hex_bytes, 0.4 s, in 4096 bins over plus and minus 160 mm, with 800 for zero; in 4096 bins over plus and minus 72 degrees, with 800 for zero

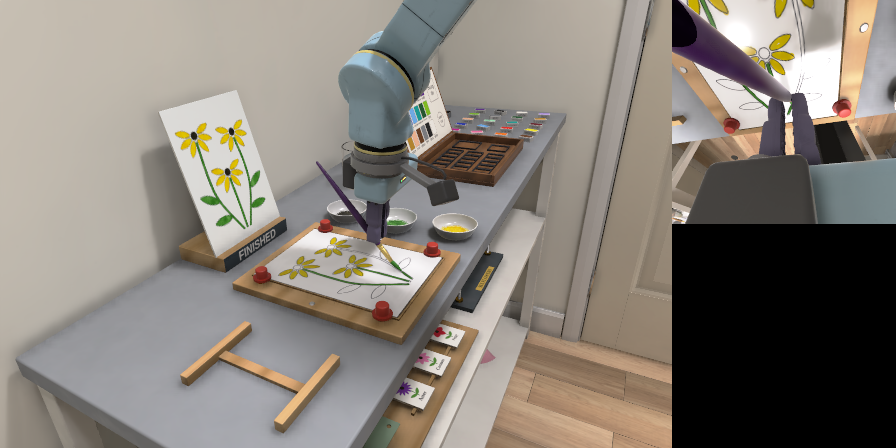R 38 286 561, -6 100 5, 51 -1 86, 7. Camera 355, -2 44 90, 100 5 0

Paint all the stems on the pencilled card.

8E9879815800800800FF9
